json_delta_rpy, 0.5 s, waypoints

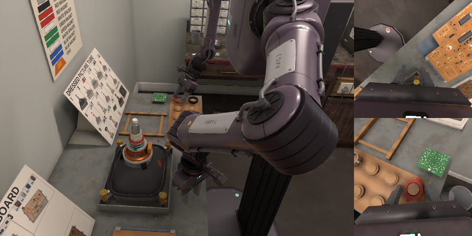R 266 -427 29, 49 24 -84, 44 -90 0, 60. L 254 281 160, 0 0 -100, 76 66 0, 38. Base. Camera 322 775 834, -3 -79 -61, -100 3 2

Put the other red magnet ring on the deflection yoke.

{"right": {"position": {"x": -0.6, "y": -0.4, "z": 0.3}, "rotation": {"roll": -0.1, "pitch": 0.0, "yaw": 0.0}, "grip": 0.38}, "left": {"position": {"x": -0.1, "y": 0.0, "z": 0.0}, "rotation": {"roll": -0.1, "pitch": 0.0, "yaw": 0.0}}, "base": {"forward": 0.0, "left": 0.1, "turn_left": 0.0}}
